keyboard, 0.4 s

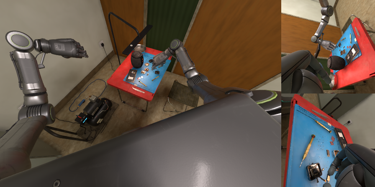R 151 621 654, -7 96 27, -91 5 -41, 9, tips 21 36 128, 21 74 129, 7 52 88, -12 48 79, -25 46 71. L -370 391 517, 10 75 65, -99 11 3, 11, tips 18 -35 148, 18 -77 150, 7 -52 88, -12 -48 78, -26 -46 71. Camera 654, 0 85 52, 100 0 0

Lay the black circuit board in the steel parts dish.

R> a1 f2 w4 k5 q7 l1 x1 thumb 0 3 0 index 0 0 1
